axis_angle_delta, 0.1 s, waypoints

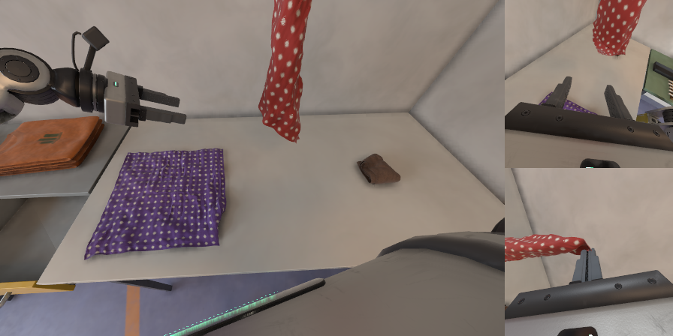R 459 -224 1479, 94 -3 -35, 35 -2 94, 2. L 489 38 1120, 13 -86 -49, -99 -15 0, 61. Base. Head -17 52. Camera 112 -22 1342, 59 -18 -78, -30 -96 0

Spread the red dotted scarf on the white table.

right position: -0.7 0.3 -1.1; rotation: 0.03 -0.17 0.99 8.4; gripper: 0.3
left position: 0.0 -0.4 -0.4; rotation: -0.24 -0.08 -0.97 3.5; gripper: 5.8
base: 0.0 0.0 0.0
head: 0.3 -0.1
